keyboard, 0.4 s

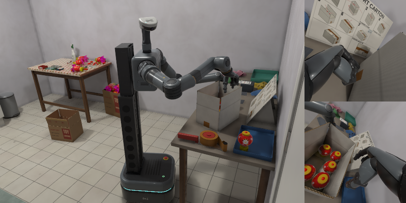R 469 532 1351, 5 100 -2, 80 -3 60, 51, tips 16 0 124, 28 92 125, 6 43 75, -13 40 67. L 567 725 1609, -33 43 -84, -94 -23 25, 0, tips 23 -44 81, 24 -47 124, 6 -44 75, -13 -41 67. Base. Camera 820, -2 40 91, 100 5 0

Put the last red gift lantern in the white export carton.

R> d9 f26 s84 i2 e3 j2
